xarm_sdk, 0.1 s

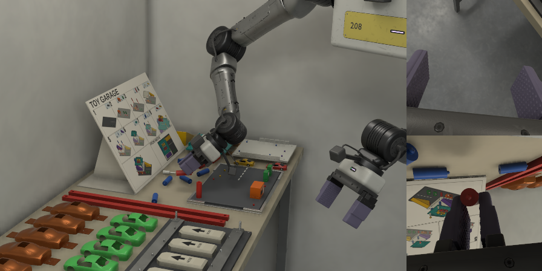R 385 -401 74, 65 -39 -65, 51 86 0, 14. L 465 198 181, 54 -19 -82, -34 -94 0, 94. Base. Camera 1451 893 724, -62 -72 -31, -76 65 2
right.set_servo_cartesian([384.6, -401.3, 73.6, 179.6, 49.4, 148.8])
right.set_gripper_position(131)
left.set_servo_cartesian([465.5, 197.8, 180.8, -179.8, -34.9, -19.9])
left.set_gripper_position(850)
base.move(0.0, 0.0, 0.0)

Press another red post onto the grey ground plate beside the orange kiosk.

right.set_servo_cartesian([383.3, -391.8, 103.3, 180.0, 45.4, 149.1])
right.set_gripper_position(4)
left.set_servo_cartesian([465.5, 197.8, 180.9, -179.7, -34.9, -19.9])
base.move(-0.1, 0.2, 0.0)
